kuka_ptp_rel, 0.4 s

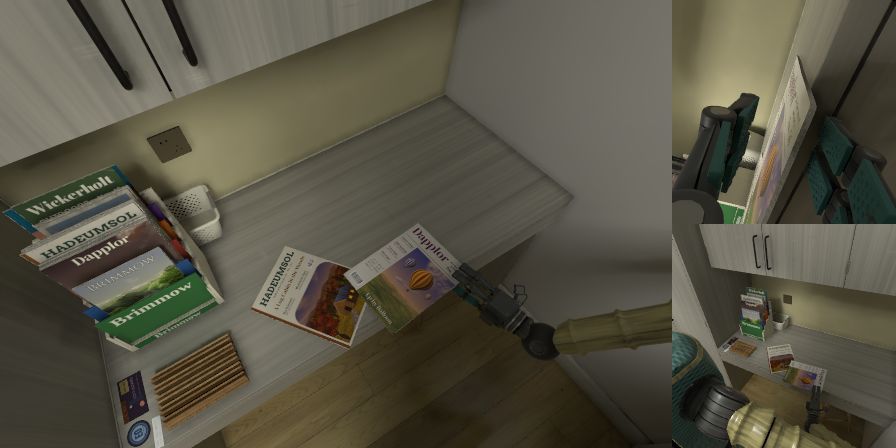R joints 30 73 90 113 98 -57 51, 584 -362 9, 96 27 0, 0 -1 -100, 52. Torso joints 723. Base. Camera 340 66 909, 52 -20 -83, -46 -89 -7

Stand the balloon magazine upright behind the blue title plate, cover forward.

PTP_REL {A1 0.14, A2 0.28, A3 -0.17, A4 -0.38, A5 -1.01, A6 0.24, A7 1.27}
